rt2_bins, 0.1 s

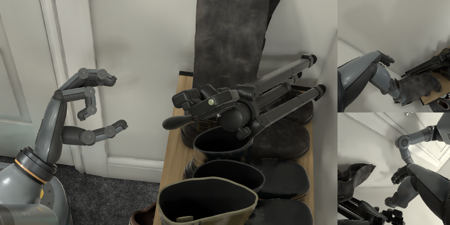R 422 -21 262, 90 44 4, -38 73 57, 55, tips 17 11 123, 27 82 125, 6 83 125, -13 40 67. L 565 222 516, 0 0 -100, -100 0 0, 96, tips 17 13 122, 29 -106 123, 6 -107 125, -18 -107 121. Camera 567 -536 944, -6 60 -80, 99 14 3

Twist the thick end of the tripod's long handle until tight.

1 128 128 128 128 128 128 109 128 128 128 128 128 128 128 128 128 128 128 128 128 128 128 128 128 128 0 128 128 128 128 128 128 128 128 128 128 128 128
